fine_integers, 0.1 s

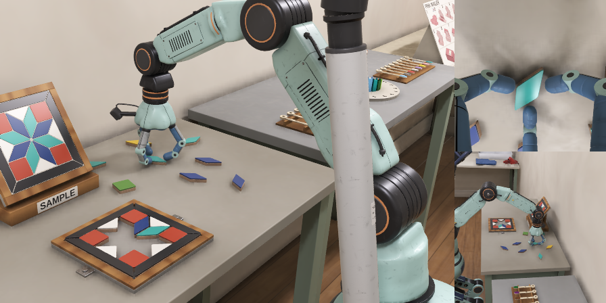R 542 -38 6, 1 0 -100, 20 -98 0, 39, tips 0 -28 132, 24 13 132, -24 13 133. Base. Camera -327 895 597, 53 -75 -40, -80 -59 5
54243,-3810,644,-31230,-3112,-154,3932,0,-2782,13244,2424,1336,13246,-2403,1334,13280,0,0,0

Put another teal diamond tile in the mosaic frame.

54253,-3799,667,-31233,-3115,-167,2944,0,-2082,13244,2024,1136,13246,-1903,1134,13280,5,2,0
